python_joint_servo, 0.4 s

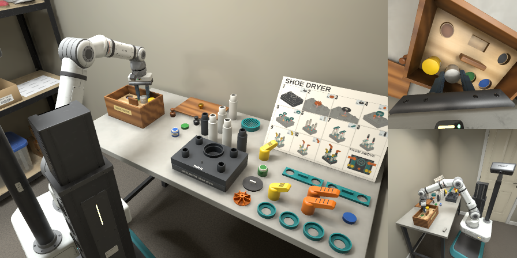R joints 64 26 89 0 64 -18, 304 -506 94, 0 -1 -100, 73 69 -1, 37. Torso joints 305. Base. Camera -858 155 752, 64 -54 -55, -67 -74 -4
arm.servo_j([1.120, 0.450, 1.555, -0.002, 1.124, -0.307])
arm.gripper.move(0.037)
torso.move(0.305)
base.move(0.000, 0.000, 0.000)

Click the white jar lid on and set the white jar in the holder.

arm.servo_j([1.121, 0.456, 1.549, -0.001, 1.133, -0.308])
arm.gripper.move(0.052)
